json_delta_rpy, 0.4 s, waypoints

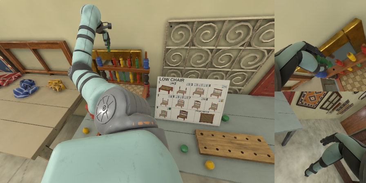R 534 -212 399, -1 0 -100, 100 0 -1, 81, tips 13 -10 103, 18 89 104, 3 90 105. L -53 817 448, 1 -1 -100, -16 -99 1, 12, tips 13 -26 104, 20 -51 105, 5 -51 105. Base. Head 81 43. Camera 41 84 711, 6 72 -69, 99 -15 -7

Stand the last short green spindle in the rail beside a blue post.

{"right": {"position": {"x": 0.0, "y": 0.2, "z": -0.3}}, "left": {"position": {"x": -35.8, "y": 39.8, "z": -66.5}, "rotation": {"roll": 0.5, "pitch": 0.4, "yaw": 9.4}, "grip": 0.00, "thumb": {"thumb_x": 1.8, "thumb_y": -14.1, "thumb_z": -4.1}, "index": {"index_x": -1.5, "index_y": 7.8, "index_z": -2.8}, "middle": {"middle_x": -0.2, "middle_y": 5.5, "middle_z": -2.5}}, "base": {"forward": -0.2, "left": 0.0, "turn_left": 0.0}}
